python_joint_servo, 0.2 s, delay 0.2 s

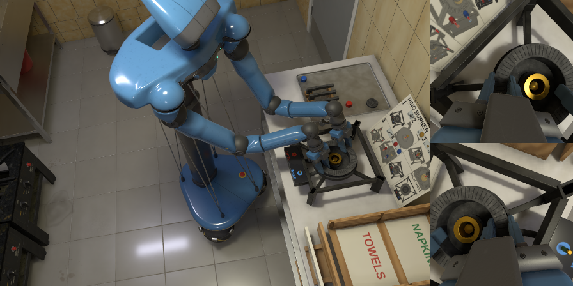R joints -38 37 74 -20 -92 45, 620 106 99, 45 -9 -89, -19 -98 0, 30. L joints 8 23 97 9 -93 -16, 650 262 100, 46 -9 -88, -18 -98 1, 30. Torso joints 687. Base. Camera 913 -777 1716, -41 37 -83, 79 61 -12
right.servo_j([-0.662, 0.638, 1.292, -0.357, -1.602, 0.781])
right.gripper.move(0.030)
left.servo_j([0.142, 0.405, 1.688, 0.157, -1.626, -0.277])
left.gripper.move(0.030)
torso.move(0.687)
base.move(0.000, 0.000, 0.000)

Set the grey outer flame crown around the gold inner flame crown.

right.servo_j([-0.664, 0.632, 1.298, -0.361, -1.595, 0.784])
right.gripper.move(0.044)
left.servo_j([0.142, 0.405, 1.688, 0.157, -1.628, -0.277])
left.gripper.move(0.044)
